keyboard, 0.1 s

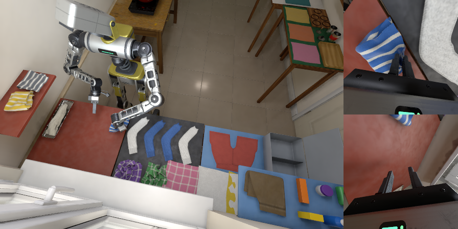R -545 1093 556, -18 67 -72, 35 -64 -68, 41. L -349 1177 461, -7 99 11, 54 13 -83, 10. Base. Camera 1980, 2 90 44, 100 -2 0

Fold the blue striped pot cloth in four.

L> a1 r7 w2 q1 l1 x5
